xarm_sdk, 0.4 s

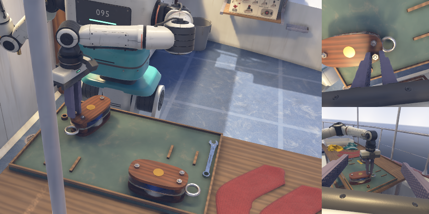R 252 -279 332, 60 80 -7, 79 -60 -7, 128. L 448 28 87, 0 0 -100, 98 -20 0, 19. Base. Camera 1278 471 770, -80 -17 -58, -26 96 8
right.set_servo_cartesian([252.2, -279.4, 332.3, -133.4, -84.2, 6.3])
right.set_gripper_position(850)
left.set_servo_cartesian([448.4, 27.7, 86.6, 179.9, -0.2, 78.2])
left.set_gripper_position(126)
base.move(0.0, 0.0, 0.0)

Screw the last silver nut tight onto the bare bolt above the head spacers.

right.set_servo_cartesian([252.4, -279.3, 332.3, -133.5, -84.2, 6.4])
left.set_servo_cartesian([448.5, 27.7, 86.5, 180.1, 0.0, 79.0])
left.set_gripper_position(46)
